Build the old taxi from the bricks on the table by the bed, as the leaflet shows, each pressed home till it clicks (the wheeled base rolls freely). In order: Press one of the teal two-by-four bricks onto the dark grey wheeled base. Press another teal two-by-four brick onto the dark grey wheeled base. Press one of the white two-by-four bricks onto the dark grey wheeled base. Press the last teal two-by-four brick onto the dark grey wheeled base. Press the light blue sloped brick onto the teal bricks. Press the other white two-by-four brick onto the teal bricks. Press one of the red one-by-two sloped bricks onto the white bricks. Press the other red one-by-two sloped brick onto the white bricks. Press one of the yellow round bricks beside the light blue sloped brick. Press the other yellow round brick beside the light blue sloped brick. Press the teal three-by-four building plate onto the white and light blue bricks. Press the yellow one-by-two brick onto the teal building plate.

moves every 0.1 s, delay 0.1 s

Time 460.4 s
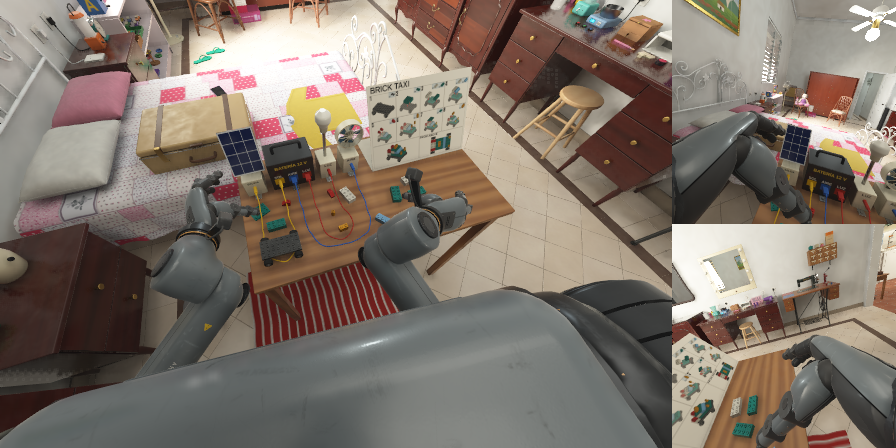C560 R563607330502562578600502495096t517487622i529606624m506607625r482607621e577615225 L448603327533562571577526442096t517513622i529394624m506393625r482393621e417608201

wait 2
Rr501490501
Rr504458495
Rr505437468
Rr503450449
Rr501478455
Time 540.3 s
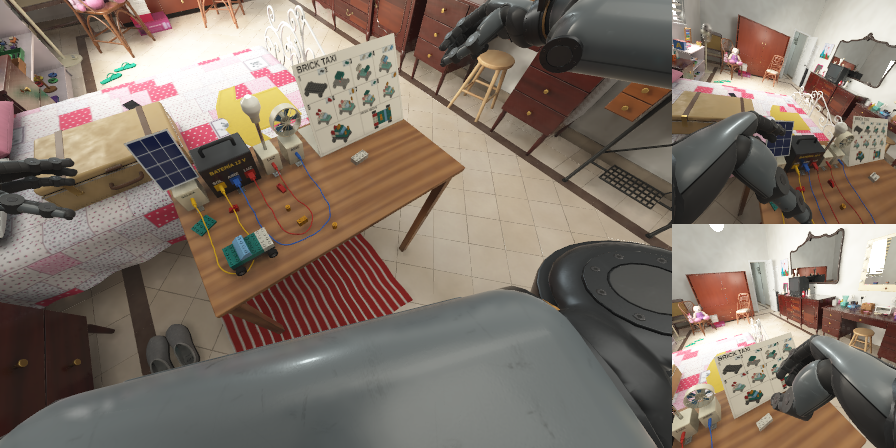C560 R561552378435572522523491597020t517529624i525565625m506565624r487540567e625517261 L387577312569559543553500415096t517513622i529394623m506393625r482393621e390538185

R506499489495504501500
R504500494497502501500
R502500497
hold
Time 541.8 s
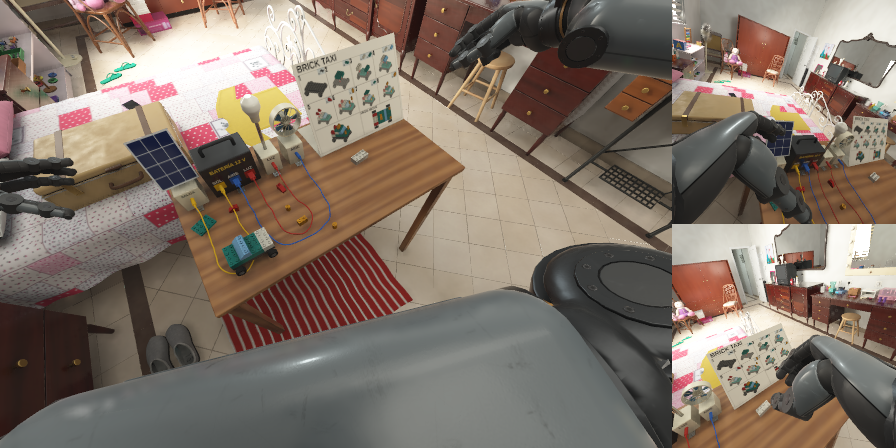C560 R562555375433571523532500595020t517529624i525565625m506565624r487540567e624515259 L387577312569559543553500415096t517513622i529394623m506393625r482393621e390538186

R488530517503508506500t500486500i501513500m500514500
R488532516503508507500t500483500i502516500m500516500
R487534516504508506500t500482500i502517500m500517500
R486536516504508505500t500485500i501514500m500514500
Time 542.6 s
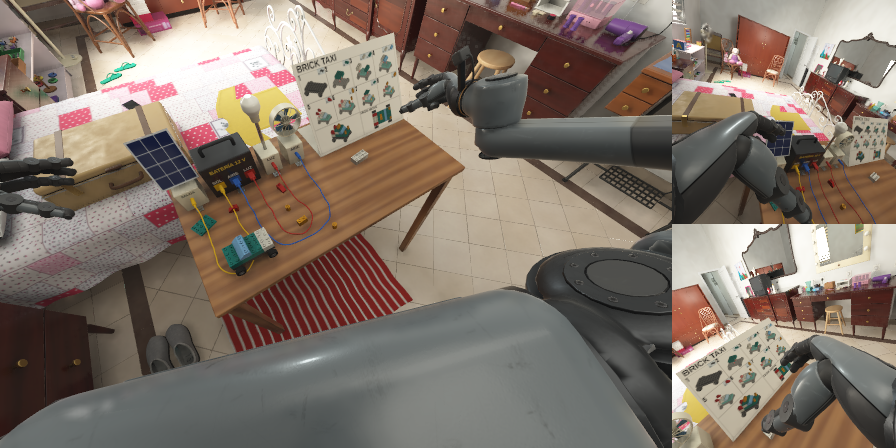C560 R551585389431559542553500585075t517501624i528593625m506593624r487540567e624531281 L387577311569559543553500415096t517513622i529394623m506393625r482393621e390538185

R484544518496510494500e484528537
R484544518494509491500
R483544518491508489500
R482545518488507487500
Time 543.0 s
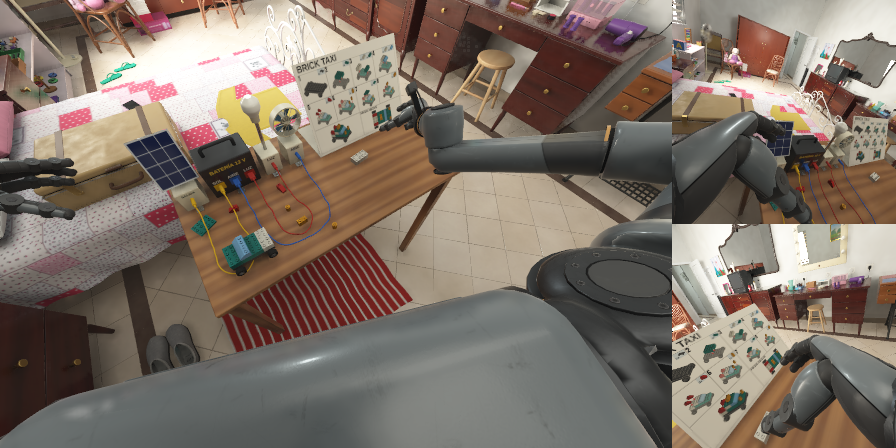C560 R543607399445569548566500575076t517500624i528593625m506593624r487540567e614548301 L387577311569559543553500415096t517513622i529394623m506393625r482393621e390538185

R482543519486505484500e460518539
R481542519483504483500e453516538
R481540518483504483500e449515534
R482540516484503485500e446517529
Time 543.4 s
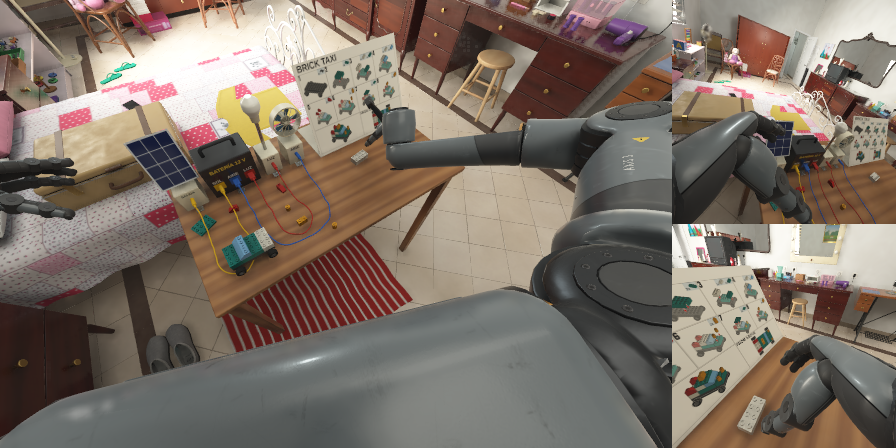C560 R536627407466588534572501570076t517500624i528593625m506593624r487540567e594556317 L387577311569559543553500415096t517513622i529394623m506393625r482393621e390538185

R488534511490502490500e459516518
R495527505496501495500
R500516501
R501505499
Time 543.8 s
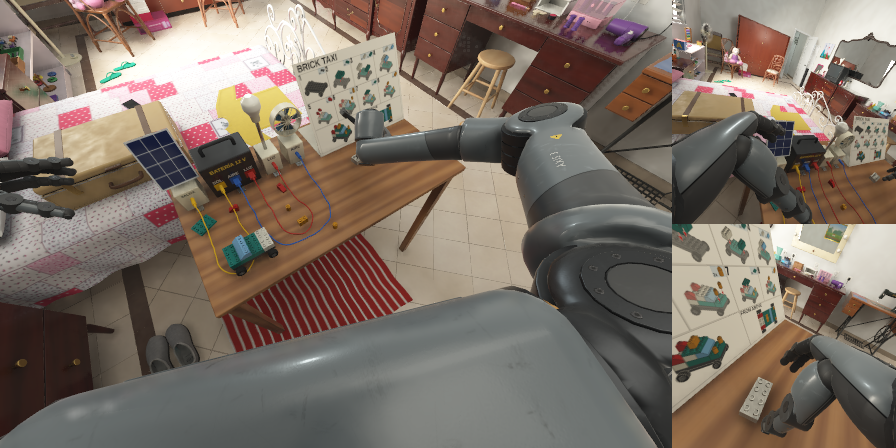C560 R532641410479595523573500568076t517500624i528593625m506593624r487540567e582561321 L387577311569559543553500415096t517513622i529394623m506393625r482393621e390538185

R501500499500500500500
hold
hold
hold
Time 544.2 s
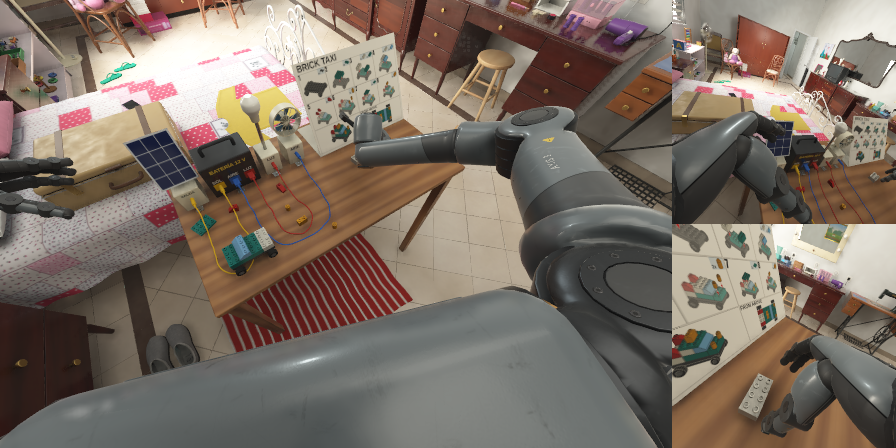C560 R532642410479595523573500568076t517500624i528593625m506593624r487540567e582561321 L387577311569559543553500415096t517513622i529394623m506393625r482393621e390538185

hold
R494505506
R487511510500499500500
R486516510
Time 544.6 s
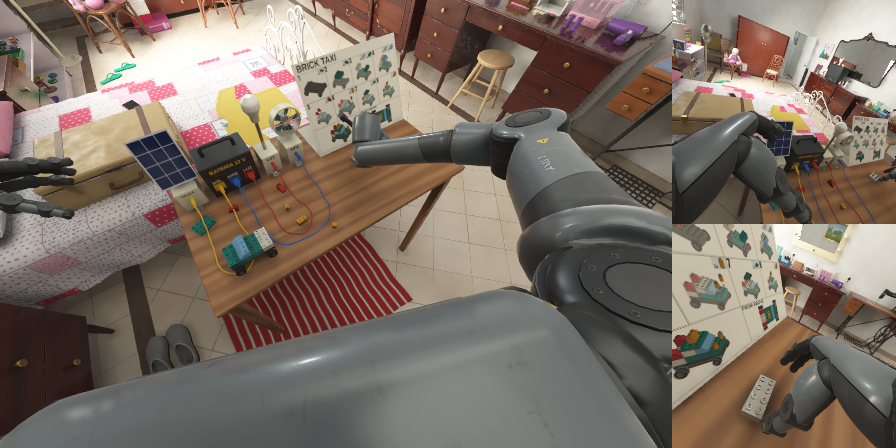C560 R529644412479595523573500568076t517500624i528593625m506593624r487540567e578564322 L387577312569559543553500415096t517513622i529394623m506393625r482393621e390538185

R490518508500499500500t500502500i500498500m500498500
R495518504t500505500m500497500r500500499
R498515500t501518501i499491501m500491500r500500497
R500509499t500504500i500498500m500498500r500500499
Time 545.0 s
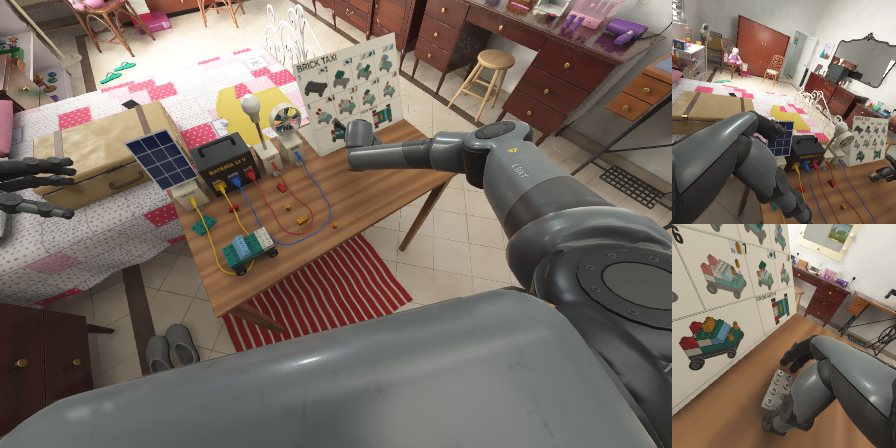C560 R526652414479595522572500569066t517507624i527590625m506589624r487540566e572569322 L387577311569559543553500415096t517513622i529394623m506393625r482393621e390538185

Rt500496499m500502500r500500501
Rt500492499i500503499
Rt500500499i500499500m500497500
Rt500509500i499492500m500490500
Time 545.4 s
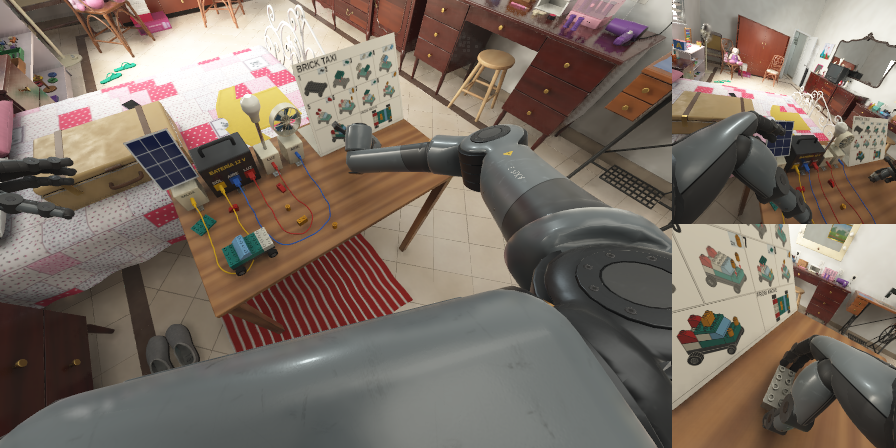C560 R526652414479595522572500569069t517504623i527590625m506590624r487540567e572570322 L387577311569559543553500415096t517513622i529394623m506393625r482393621e390538185

Rt500513500i499488500m500488500
Rt500508501i499489500
Rt501510500i500498500m500497499
Rt502529496i499492499m500491497r500500497
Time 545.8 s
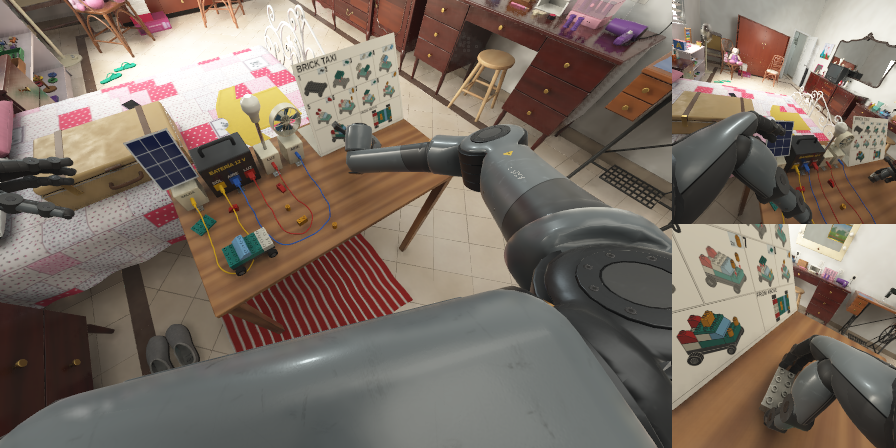C560 R526652414479595522572500569060t516507624i527583625m506583625r487540567e572569322 L387577312569559543553500415096t517513622i529394623m506393625r482393621e390538185

Rt504545490i499484498m500483496
Rt504546487i498479497m500479494r500500497
Rt504545487i498476497m500476494r500500497
Rt505545487r500500497
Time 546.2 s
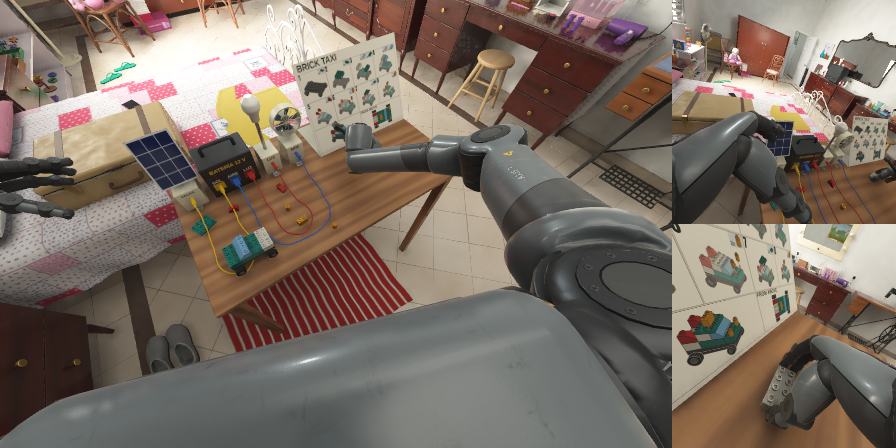C560 R526652414479595522572500569057t516511624i527585625m506585624r487540563e571569322 L387577311569559543553500415096t517513622i529394623m506393625r482393621e390538185

Rr500500497
Rr500500497
hold
R500498500i498476496r500501497
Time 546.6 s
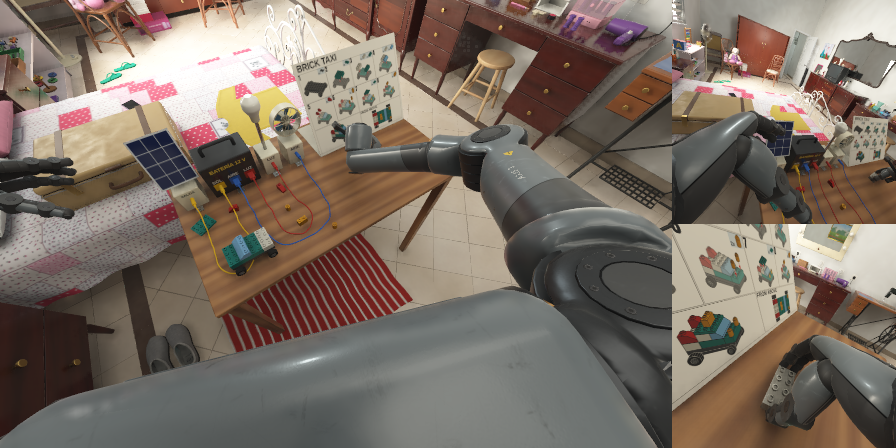C560 R526652414479595522572500569057t516511624i527585625m506584624r487541559e572569322 L387577311569559543553500415096t517513622i529394623m506393625r482393621e390538185

R500486500
R498473498501499502500e513483503
R488470487505497506500r500501499e524481499
R478475475510494510500e531490493
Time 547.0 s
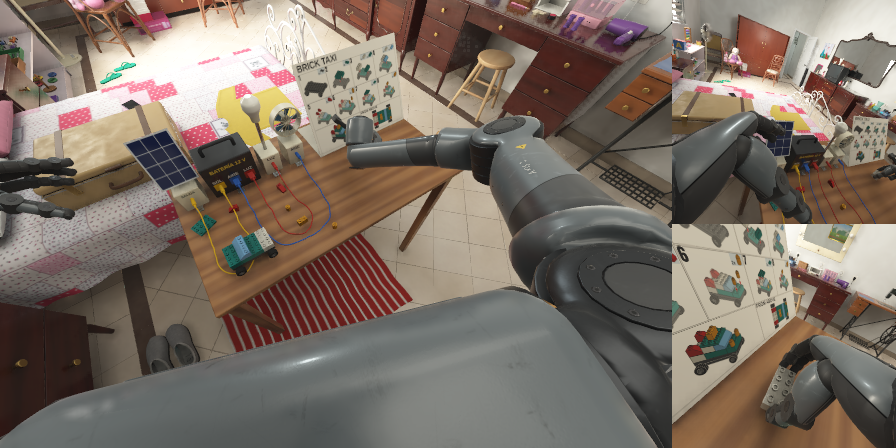C560 R524643412475593525571500571057t516511624i527584625m506584624r487542557e578564322 L387577311569559543552500415096t517513622i529394623m506393625r482393621e390538185

R471484467513491514500e533499488
R467492464514489517500
R464496461513486518500e526524480
R464496460511484518500e525535473
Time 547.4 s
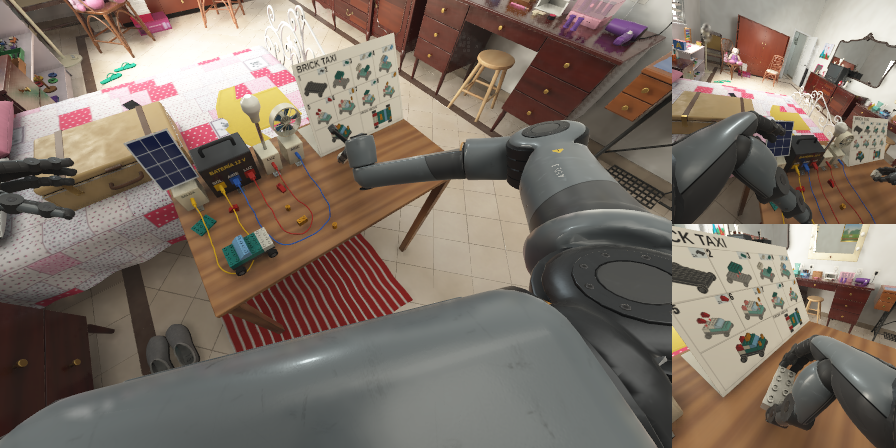C560 R509637397450579536559500581057t516511624i527584625m506584624r486542556e590568316 L387577311569559543552500415096t517513622i529394623m506393625r482393621e390538185

R466496460509482517500e522539469
R467496461508481515500e517539467
R468495461506479513500e512536468
R468495461503477511500e508531470
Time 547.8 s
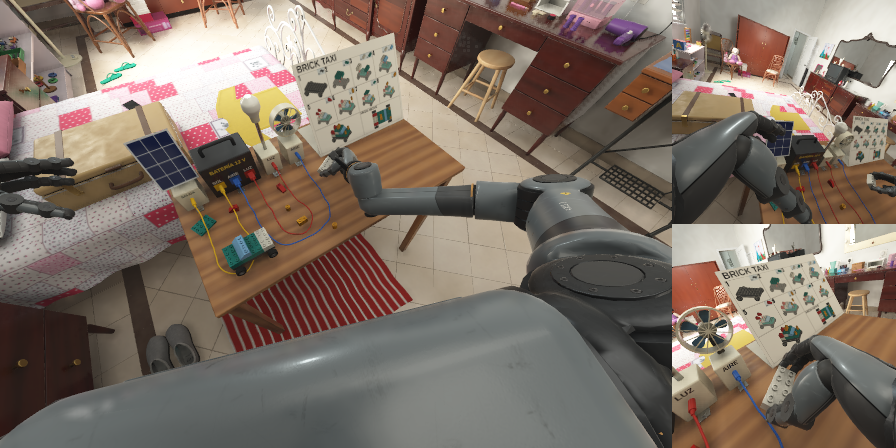C560 R495635380426562526534500594057t516511624i527584625m506584624r486542556e598583303 L387577312569559543552500415096t517513622i529394623m506393625r482393621e390538185

R469495461501476507500t507545486r500501500e505521478
R469494461500476503500e503505493
R469493461500476498500e501487511
R469493461500477494500e497473524
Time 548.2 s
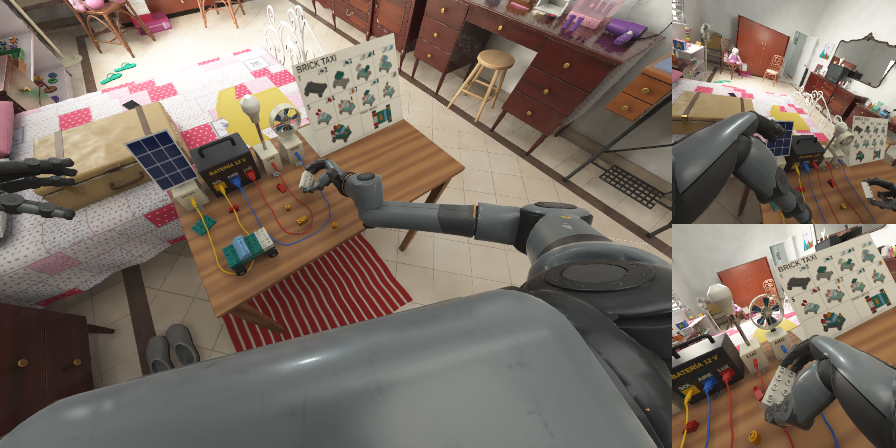C560 R481632362419559499498500600057t518511624i527584625m506584624r486543556e599586300 L387577312569559543553500415096t517513622i529394623m506393625r482393621e390538185

R469493461501478490500
R468492461502479487500
R468492461503481484500
R467491461505483482500e464455537
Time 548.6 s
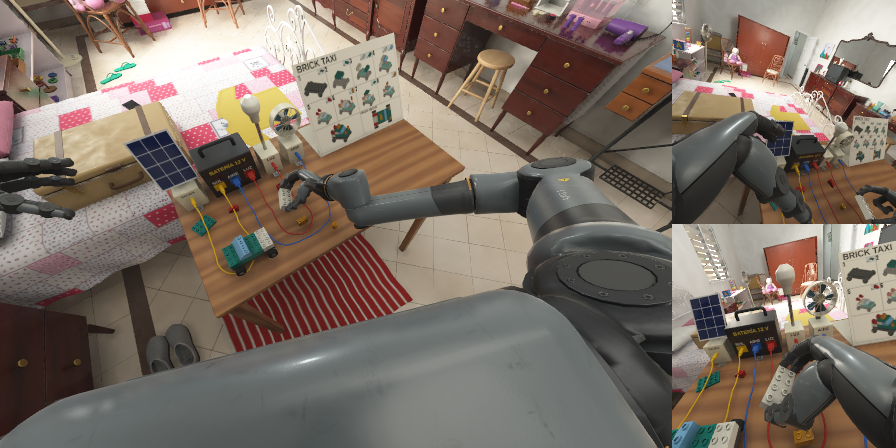C560 R469629345432570480471500596057t518511624i527584625m506584624r486543556e595575310 L387577311569559543553500415096t517513622i529394623m506393625r482393621e390538185

R467491461507484481500e455457533
R466491461509485480500e446459528
R466492462510487481500e442465521
R469495466510490482500e440470514
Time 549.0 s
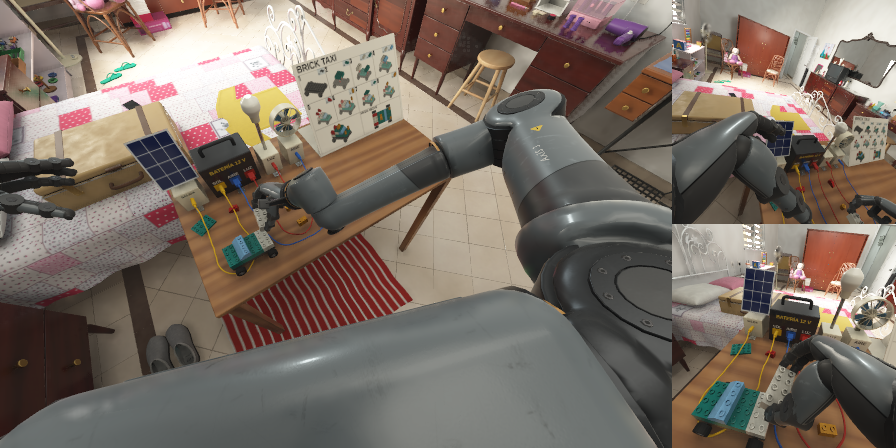C560 R454626325463590477448500585057t518511624i527584625m506584624r486543556e570554326 L387577311569559543553500415096t517513622i529394623m506393625r482393621e390538185

R479505476507493488500t504545486
R490514488504496494500
R498511497
hold
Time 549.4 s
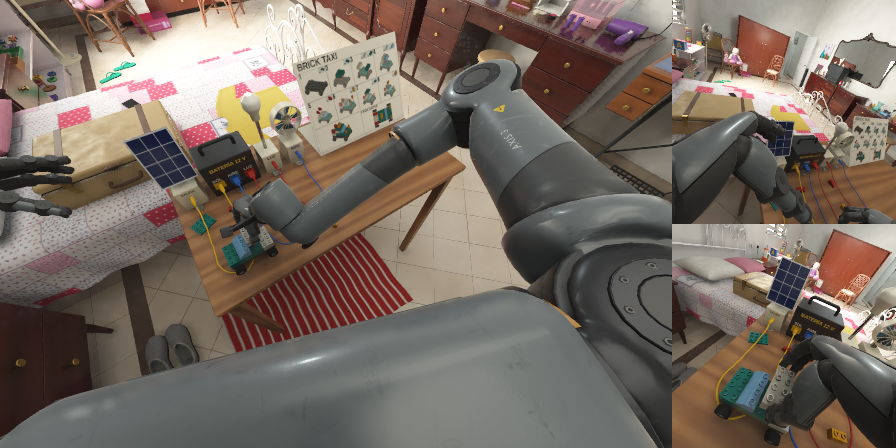C560 R448629319476595482442500582057t517511624i527584625m506584624r486543556e557551327 L387576312569559543553500415096t517513622i529394623m506393625r482393621e390538185

R500500500500500500500
hold
hold
hold
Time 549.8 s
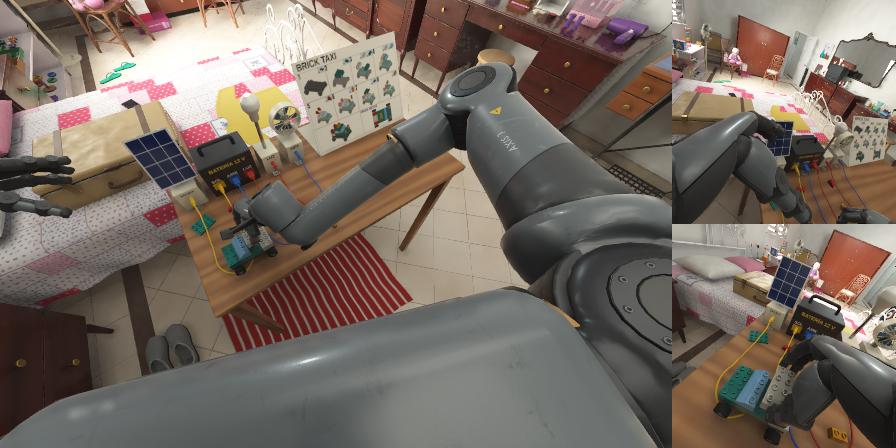C560 R448629319476596483442501582057t517511624i527584625m506584624r486543556e557551327 L387576312569559543553500415096t517513622i529394623m506393625r482393621e390538185

R499504500500499501500
R497509499501499501500
R497513499501499501500
R498513499
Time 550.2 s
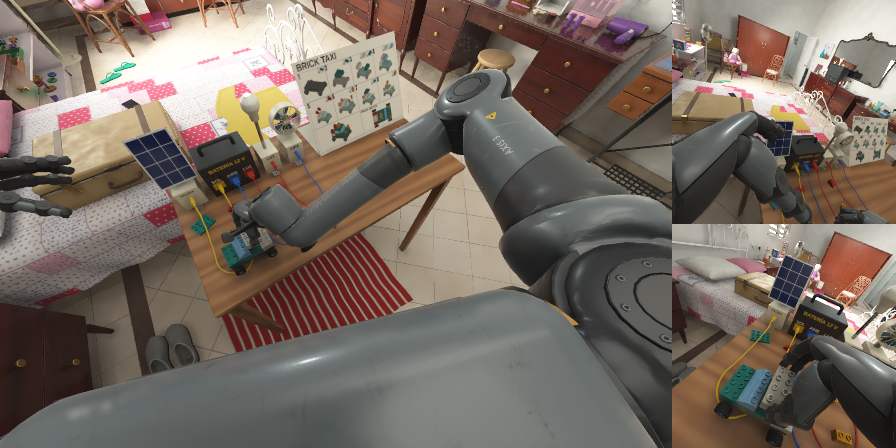C560 R447632318475595483442499581057t517511624i527584625m506584624r486543556e556553327 L387576311569559543553500415096t517513622i529394623m506393625r482393621e390538185

R498512499
R499510500
hold
R500501500
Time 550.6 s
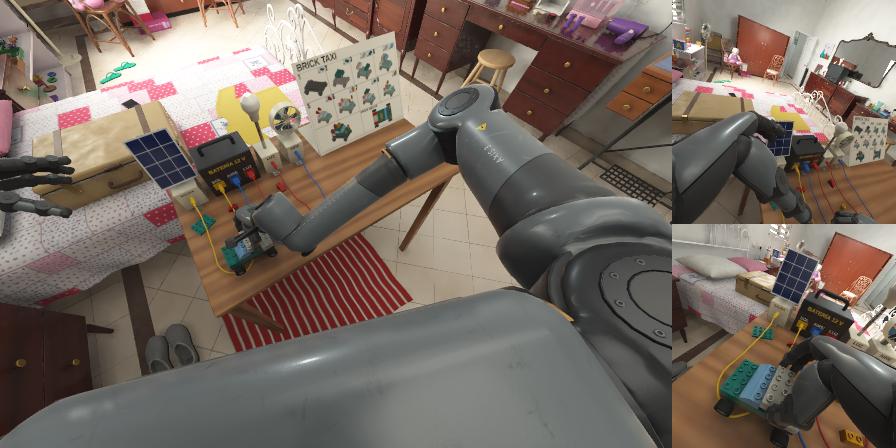C560 R446637318475595483441499581057t517511624i527584625m506584624r486543556e556558326 L387576311569559543553500415096t517513622i529394623m506393625r482393621e390538185

hold
hold
hold
hold
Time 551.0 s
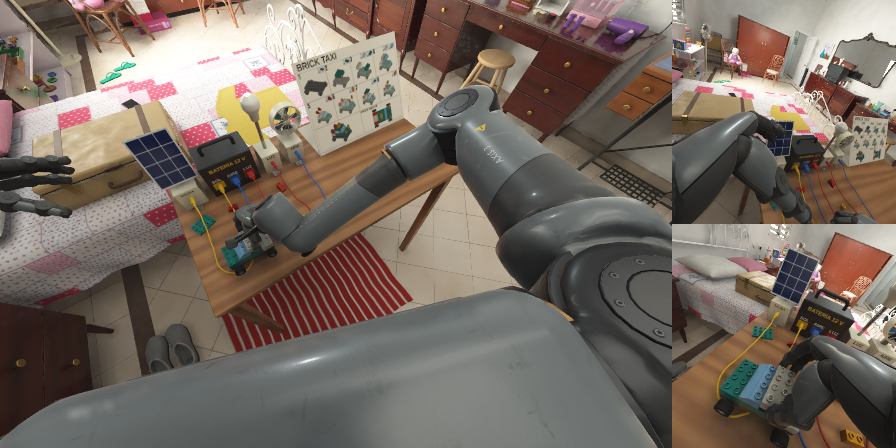C560 R446637318475595483441499581057t517511624i527584625m506584624r486543556e555558326 L387576311569559543553500415096t517513622i529394623m506393625r482393621e390538185

R500503500
R500505499
R501504498
R502503498
R501504499
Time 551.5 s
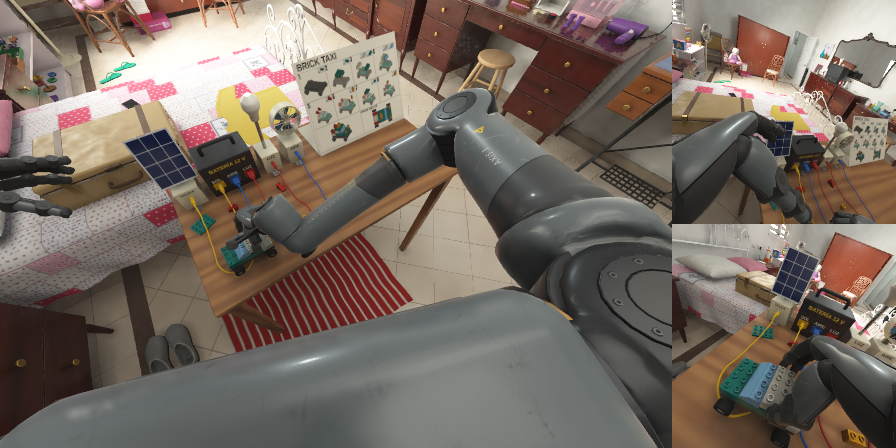C560 R446638318475595483441499581057t517511623i527584625m506584624r486543556e555559326 L387576311569559543553500415096t517513622i529394623m506393625r482393621e390538185

R501505500499500499500
R501509500e497500500
R501513499
R502516499499501498500
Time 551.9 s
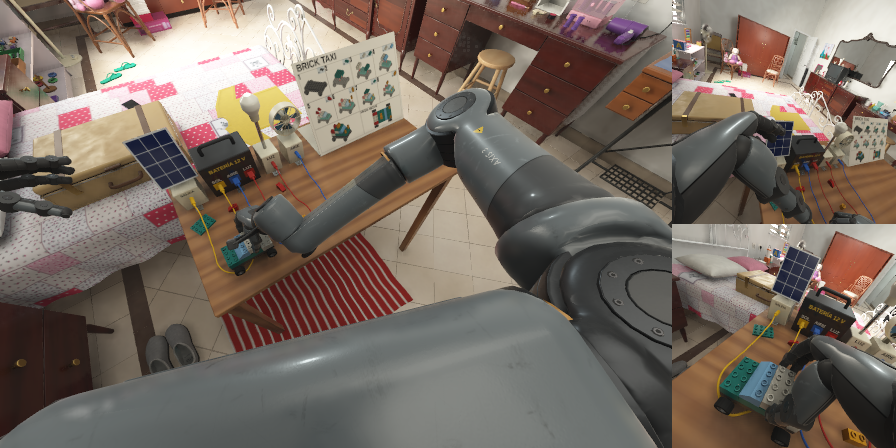C560 R446638318475595483441499581057t517511623i527584625m506584624r486543556e554559326 L387576312569559543553500415096t517513622i529394623m506393625r482393621e390538186

R503518500
R503517500
R504517500
hold
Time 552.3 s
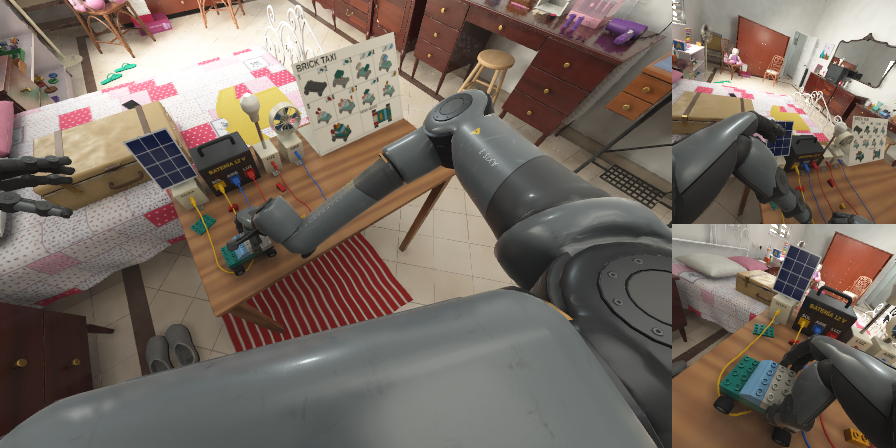C560 R446639319475595483441499581057t517511623i527584624m506584624r486543556e554559327 L387576312569559543553500415096t517513622i529394623m506393625r482393621e390538186

R503517499
R503517499498501498500
hold
hold
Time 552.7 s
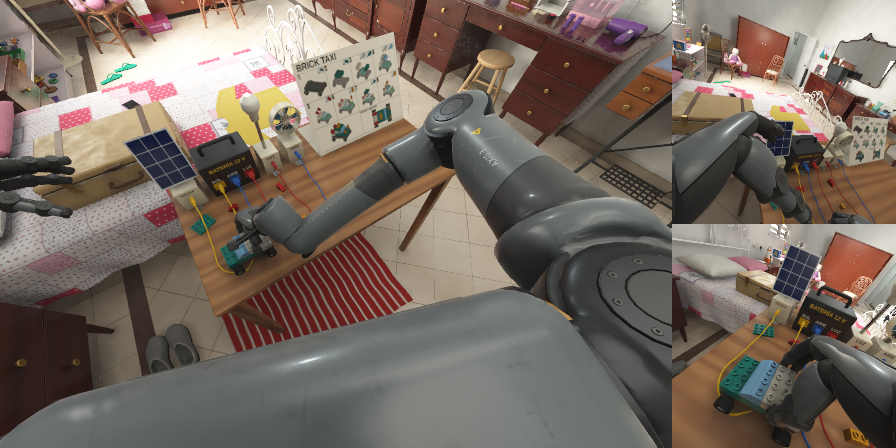C560 R446639319475595483441499581057t517511623i527584624m506584624r486543556e554559327 L387576312569559543553500415096t517513622i529394623m506393625r482393621e390538186

R502508499499500499500
R501501499500500500500t502535492i499482498m500483496
R499500499t501512499i500494500m500494499
Rt500499500i500501500m500501500
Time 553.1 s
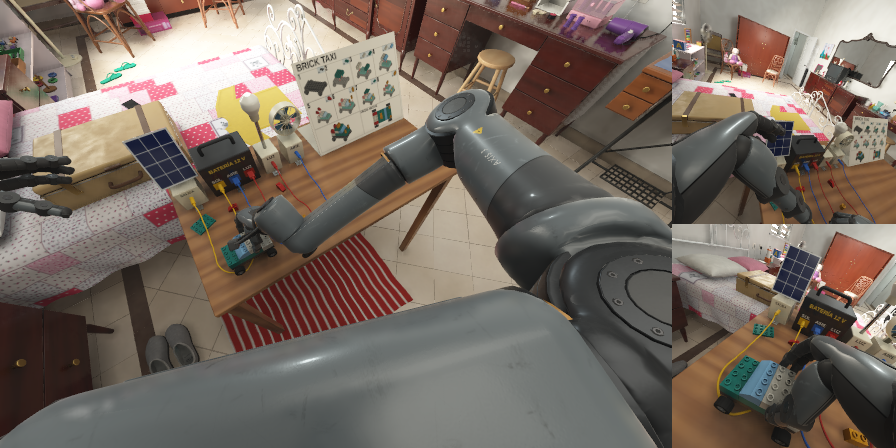C560 R446638318475595483441499581057t517510623i527584624m506584624r486543556e555559326 L387576311569559543553500415096t517513622i529394623m506393625r482393621e390538185

Rt500499500
Rt500499500i500502500m500501500
Rt500499500i500502500m500502500
Rt500495500i500505500m500505500r500499502
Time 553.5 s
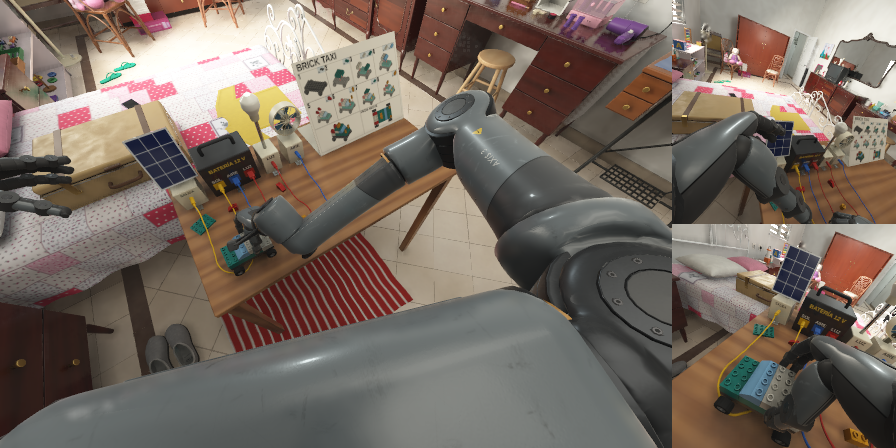C560 R446639318475595483441499581062t517508623i527587624m506586624r486543556e555559326 L387576311569559543553500415096t517513622i529394623m506393625r482393621e390538185

Rt500491500i501508500m500510500r500499505
Rt500494500i500505500m500507500r500499505
Rt500498500i500501500m500502500r500499505
R500498500t500501500i500497500m500497500r500499505
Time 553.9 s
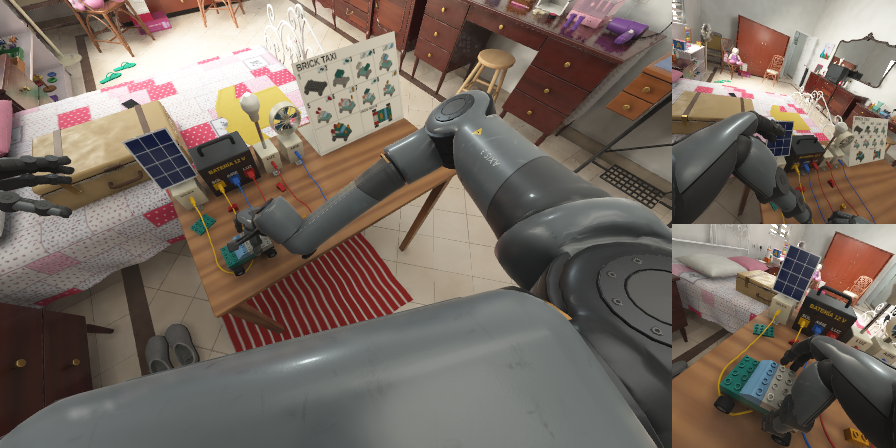C560 R446639318475595483441499581077t517501623i528594625m506595624r487542561e555559326 L387576311569559543553500415096t517513622i529394623m506393625r482393621e390538185

R500490500r500499504
R500482500t500501500r500499503e501484503
R500480500
R500482500
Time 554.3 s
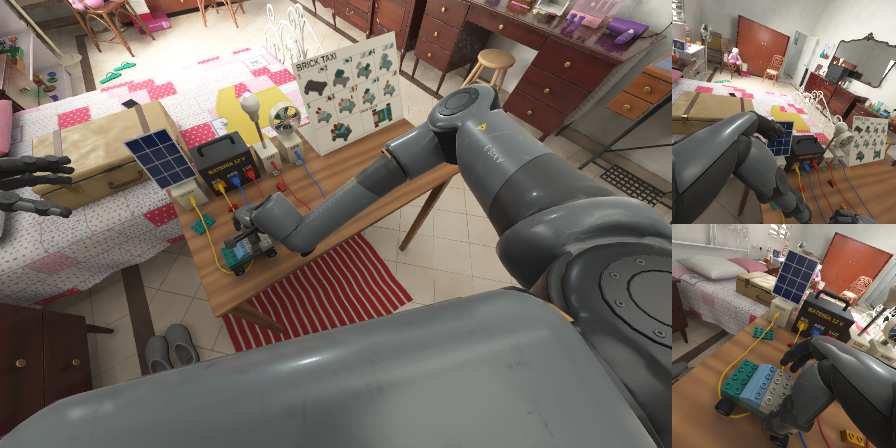C560 R446635318475595483441499581073t517502623i528591624m506592624r487541566e555556326 L387576311569559543553500415096t517513622i529394623m506393625r482393621e390538185

R500489501
hold
hold
hold
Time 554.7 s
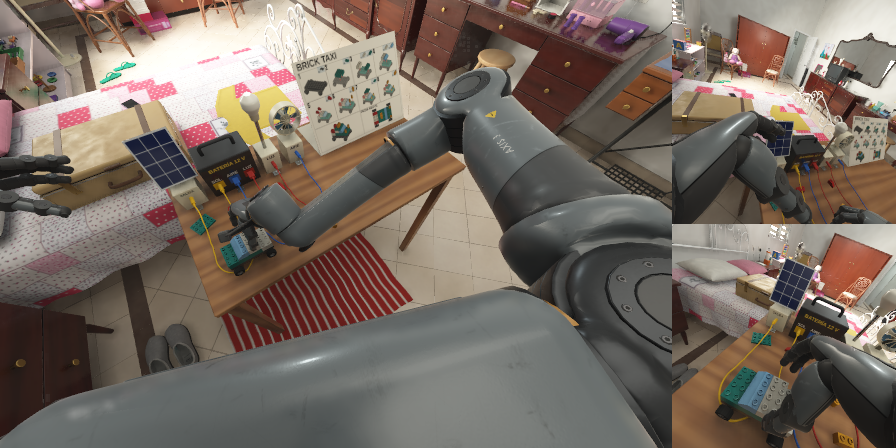C560 R446629318475595483441499581073t517502623i528591624m506592624r487540566e556552327 L387576311569559543553500415096t517513622i529394623m506393625r482393621e390538185

Ri500501500m500498500
Rt499497501i500504501m500488499
Rt500491500i501509500m500464482
Rt500488499i501511499m500458463
Rt500489498i501509499m500469459
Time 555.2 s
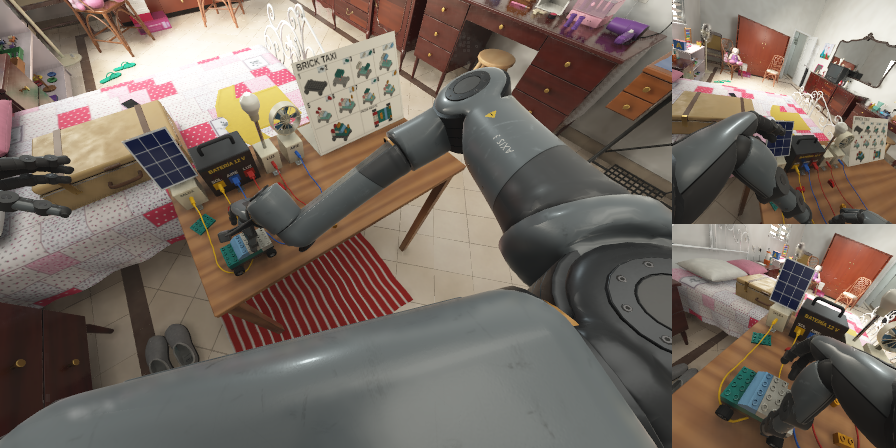C560 R446629318475595483441499581068t517493623i528600625m506556605r487540566e556552327 L387576311569559543553500415096t517513622i529394623m506393625r482393621e390538185

hold
hold
Rm500499494
Rm500500495
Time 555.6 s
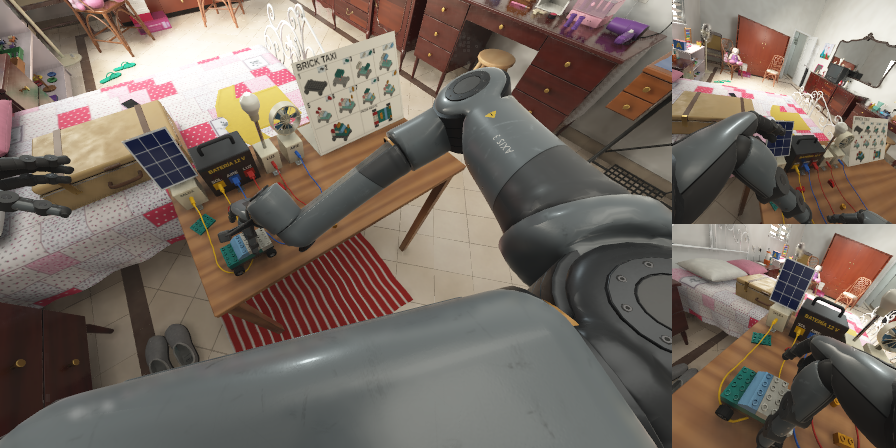C560 R446630318475595483441499581071t516487622i529605624m506544578r487540566e556552327 L387576311569559543553500415096t517513622i529394623m506393625r482393621e390538185

R498499504498503503500t500505501i499491501
R492498512494509508500t500511502i498485501
R487498520491515513500t500514502i498486501
R484498525489519517500t500512501i499488500e508532493
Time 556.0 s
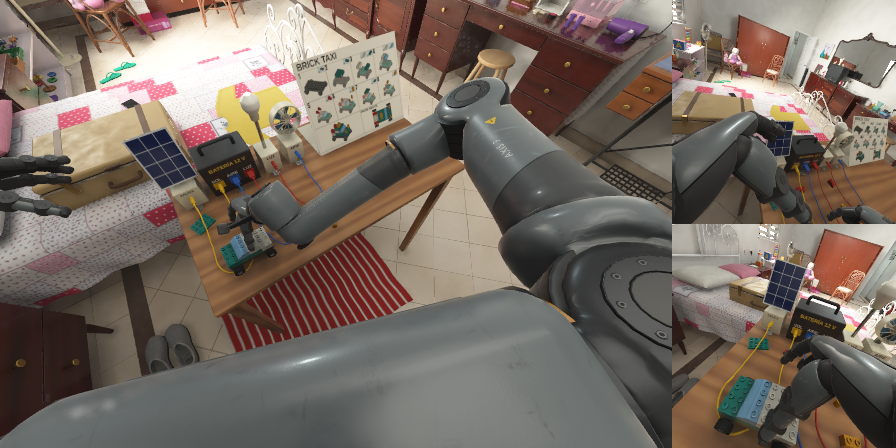C560 R443629321466592480449500586058t516493623i528593625m506544575r487540566e557555327 L387576312569559543553500415096t517513622i529394623m506393625r482393621e390538185

R483500528489521519500i499488500e506537490
R483502530491523518500i499489500e501540487
R484507532492525515500t500503498i499489500e493541485
R485511535492527512500t500508500i499488500e484535485
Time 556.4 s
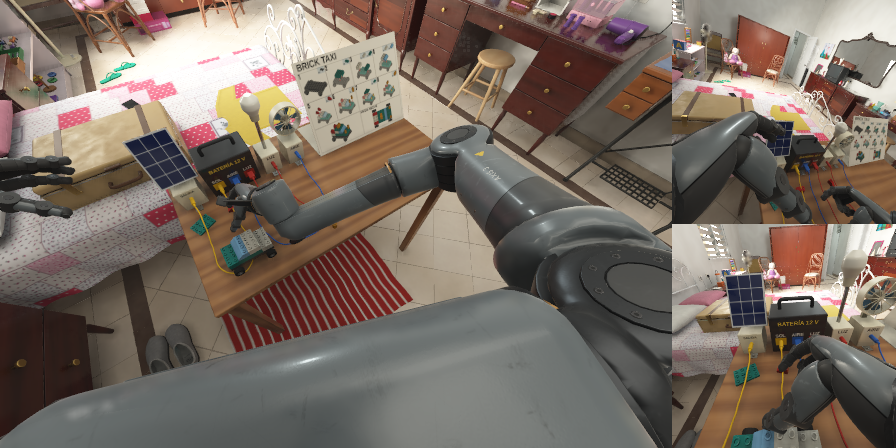C560 R435629334438576482478506597041t517504624i526579625m506544575r487540566e559571323 L387576311569559543553500415096t517513622i529394623m506393625r482393621e390538185

R486515537492528506500t500510500i499494500e473526487
R486516536492527500500t500510500i499495500e463514489
R488519527494521497500t500509500
R493522514497511497500t500509500
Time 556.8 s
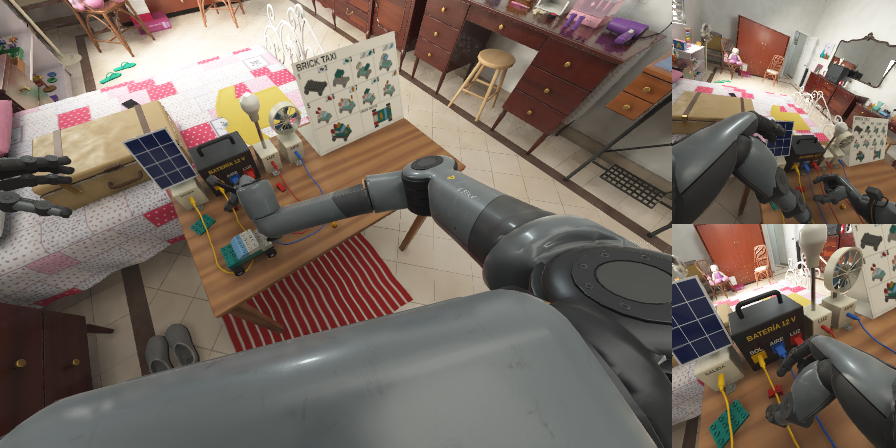C560 R428637351429571500519519596024t517516624i525569625m506544575r487540567e545582316 L387576311569559543553500415096t517513622i529394623m506393625r482393621e390538185

R498519505t500502500i499496499
Rt501515497i499484495m500500498r500500498
R501501500t500504500i500501500m500500501r500500501
R500500499t501510498i500496498m500500499r500500499
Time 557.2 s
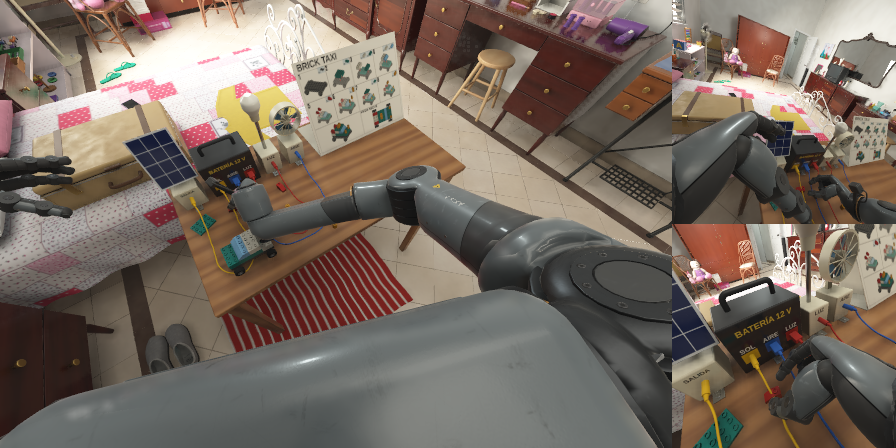C560 R427642353430572502523519596008t517527623i525559623m506544574r487540566e542584314 L387576311569559543553500415096t517513622i529394623m506393625r482393621e390538185

Rt500497501i501509502m500500501r500500501
hold
hold
hold
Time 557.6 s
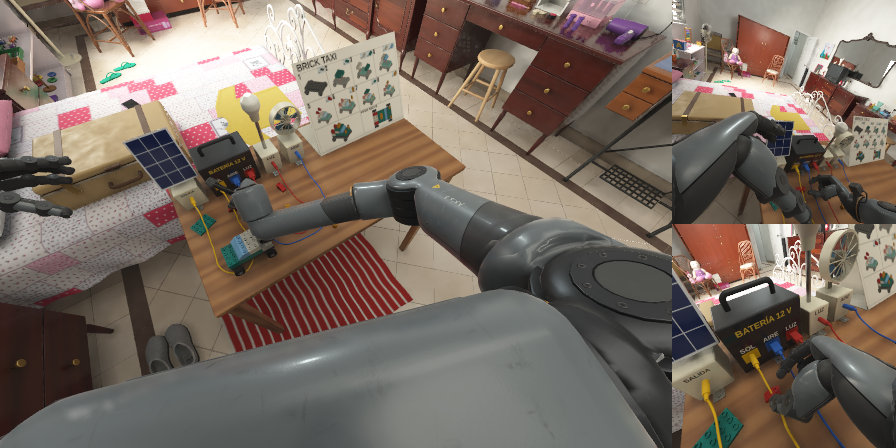C560 R428642353431572502523519596014t517525624i525568625m506544575r487540567e542585314 L387576311569559543553500415096t517513622i529394623m506393625r482393621e390538185

hold
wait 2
R500500500500501500500
hold
R501500500500500500500
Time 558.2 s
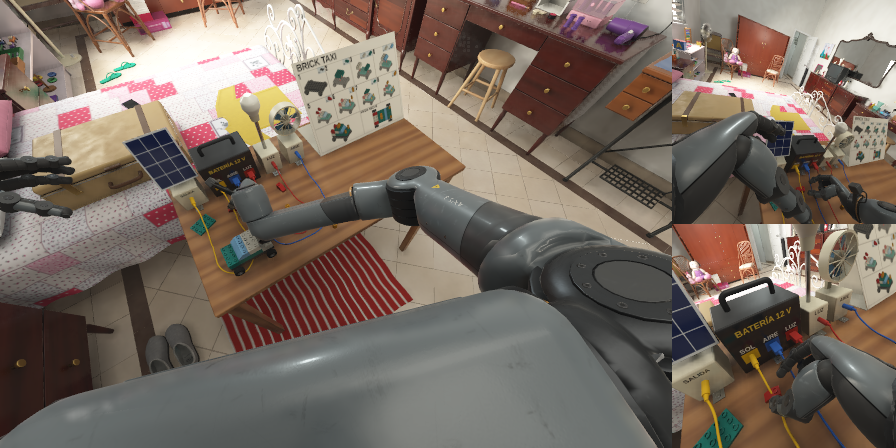C560 R427642353431572503523519595015t517524624i525568625m506544575r487540567e542585314 L387576311569559543553500415096t517513622i529394623m506393625r482393621e390538185

hold
hold
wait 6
R494507502
R489514505
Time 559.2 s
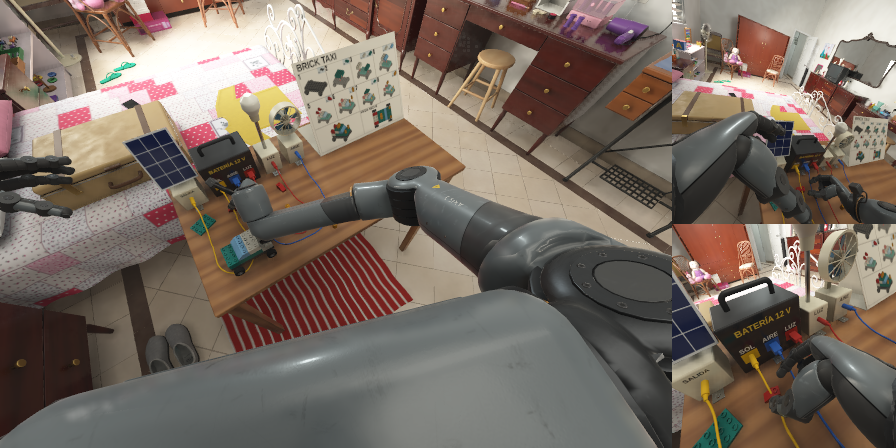C560 R427642353431572502523519595015t517524624i525568625m506544575r487540567e541585313 L387576311569559543553500415096t517513622i529394623m506393625r482393621e390538185

R489518504e483503493
R492519503t500503500i500498500
R496518502t500504499
R499515500t500508498i499493498m500500498r500500498
